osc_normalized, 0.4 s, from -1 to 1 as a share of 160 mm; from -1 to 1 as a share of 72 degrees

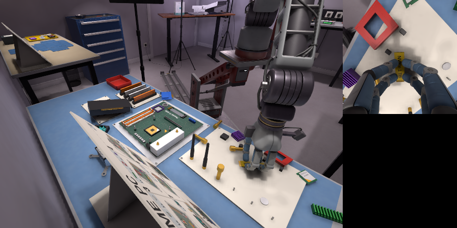R 784 -319 16, 1 0 -100, 93 -36 1, 6, tips 18 -10 146, 18 12 146, -18 13 146, -18 -13 146. Base. Camera 1050 -637 439, -79 18 -59, 23 97 -1

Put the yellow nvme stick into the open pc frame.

[-0.317, -0.157, 0.192, 0.000, 0.000, -0.075, 1.00, 0.000, 0.000, 0.000, 0.000, -0.006, -0.003, 0.000, 0.000, 0.000, 0.000, 0.006, -0.003, 0.000, 0.000, 0.000]
